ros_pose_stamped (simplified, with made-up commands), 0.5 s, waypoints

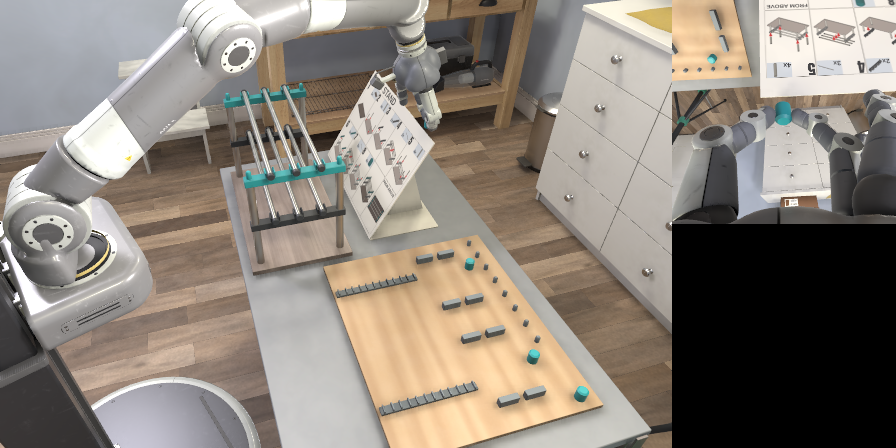R 845 -57 317, 31 -7 -95, 42 91 7, 16, tips 0 -22 175, 30 100 174, 0 18 178, -30 106 171. Base. Camera 49 -799 900, 45 62 -64, 81 -59 -1
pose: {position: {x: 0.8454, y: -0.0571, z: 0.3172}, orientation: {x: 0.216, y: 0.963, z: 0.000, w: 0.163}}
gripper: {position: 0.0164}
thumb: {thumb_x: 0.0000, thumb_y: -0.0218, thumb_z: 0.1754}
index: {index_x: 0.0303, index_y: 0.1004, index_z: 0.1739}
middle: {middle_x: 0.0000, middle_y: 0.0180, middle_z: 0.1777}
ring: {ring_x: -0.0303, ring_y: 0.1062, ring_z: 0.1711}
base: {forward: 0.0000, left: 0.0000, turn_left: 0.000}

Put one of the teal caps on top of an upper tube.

pose: {position: {x: 0.8104, y: 0.0634, z: 0.3416}, orientation: {x: 0.229, y: 0.960, z: -0.001, w: 0.160}}
gripper: {position: 0.0018}
thumb: {thumb_x: 0.0000, thumb_y: -0.0157, thumb_z: 0.1734}
index: {index_x: 0.0303, index_y: 0.0948, index_z: 0.1761}
middle: {middle_x: 0.0000, middle_y: 0.0089, middle_z: 0.1742}
ring: {ring_x: -0.0303, ring_y: 0.0983, ring_z: 0.1749}
base: {forward: -0.0001, left: 0.0000, turn_left: 0.000}
